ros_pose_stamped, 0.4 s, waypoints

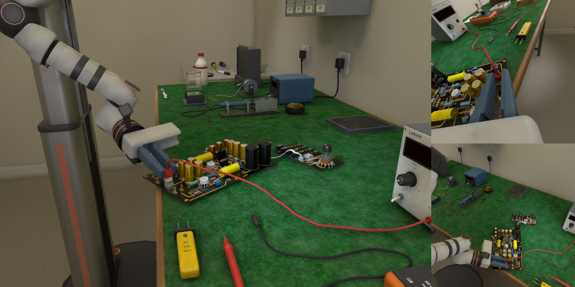R 155 -389 41, 50 -79 -35, -84 -54 1, 16. Camera 167 -1027 328, 14 93 -35, 99 -17 -3
pose: {position: {x: 0.1555, y: -0.3890, z: 0.0414}, orientation: {x: 0.723, y: -0.393, z: 0.498, w: 0.275}}
gripper: {position: 0.0157}

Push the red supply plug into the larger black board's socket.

pose: {position: {x: 0.1557, y: -0.3882, z: 0.0353}, orientation: {x: 0.719, y: -0.394, z: 0.503, w: 0.274}}
gripper: {position: 0.0086}
